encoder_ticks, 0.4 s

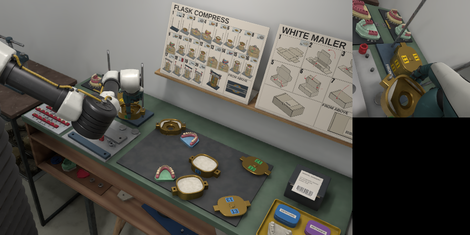R joints -13 59 98 57 -44 2, 409 -496 114, 0 0 -100, 100 9 0, 78, tips 15 -1 125, 24 93 126, 6 91 125, -10 42 56, -22 41 51. Torso joints 452. Base. Camera -744 -699 934, 80 1 -59, 4 -100 5
1901,2723,3163,2694,1544,2072,78,15,-1,125,24,93,126,6,91,125,-10,42,56,-22,41,51,452,0,0,2048

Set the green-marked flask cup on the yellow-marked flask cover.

2158,2432,3101,2314,1295,2245,64,17,46,119,22,68,125,6,67,120,-11,42,57,-21,42,52,452,0,0,2048
